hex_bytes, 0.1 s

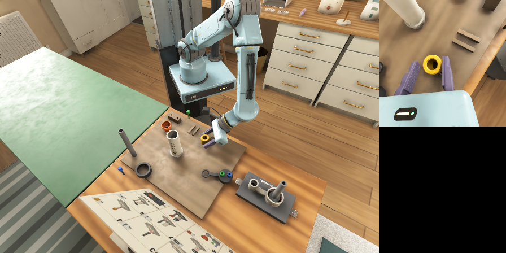R 11 660 493, -77 63 -6, -7 1 100, 48. Camera 701, -6 77 63, 100 8 0

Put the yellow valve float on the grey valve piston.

800800800800800800E41
